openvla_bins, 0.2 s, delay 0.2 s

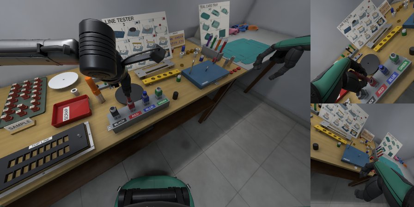R 409 -120 386, -1 63 78, -23 -76 61, 47, tips 15 16 125, 24 77 125, 6 78 125, -9 41 66, -21 39 60. L -102 -42 376, 0 61 79, 29 76 -58, 7, tips 16 -35 124, 24 -55 125, 7 -58 125, -10 -43 56, -22 -42 51. Base. Camera 424, 1 -62 -78

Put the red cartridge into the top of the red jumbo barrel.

128 128 128 128 128 128 124 128 128 128 128 128 128 128 128 128 128 128 128 128 128 128 128 130 131 128 128 128 0 128 128 128 128 128 128 128 128 128 128 128 128 128 128 128 128 128 128
